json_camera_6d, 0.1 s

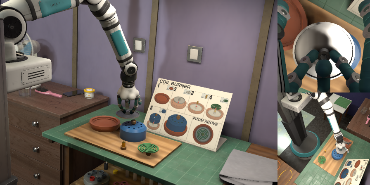R -55 89 1608, -3 83 56, 50 49 -71, 70, tips 0 -90 147, 86 -28 147, 11 14 151, 13 -17 93, -15 -6 151. Camera 693, 7 -96 -29
{"arm": {"position": [-0.055, 0.089, 1.608], "rotation": [0.865, -0.255, 0.432, 0.501, 0.494, -0.711], "gripper": 0.070, "thumb": [0.000, -0.090, 0.147], "index": [0.086, -0.028, 0.147], "middle": [0.011, 0.014, 0.151], "ring": [0.013, -0.017, 0.093], "little": [-0.015, -0.006, 0.151]}}

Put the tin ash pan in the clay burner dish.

{"arm": {"position": [-0.103, 0.078, 1.635], "rotation": [0.830, -0.269, 0.489, 0.555, 0.493, -0.671], "gripper": 0.055, "thumb": [0.000, -0.090, 0.147], "index": [0.085, -0.028, 0.147], "middle": [0.006, 0.009, 0.148], "ring": [0.013, -0.017, 0.093], "little": [-0.010, -0.003, 0.148]}}
